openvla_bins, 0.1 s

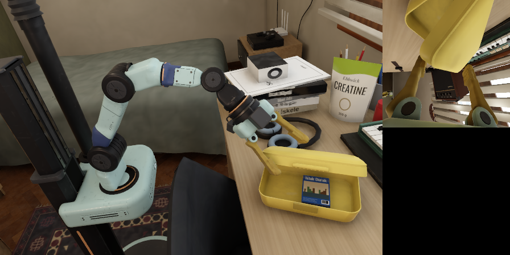R 206 56 590, 71 70 5, 69 -71 15, 79. Camera 774, -15 -82 -55

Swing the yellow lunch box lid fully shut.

128 137 129 134 134 128 201
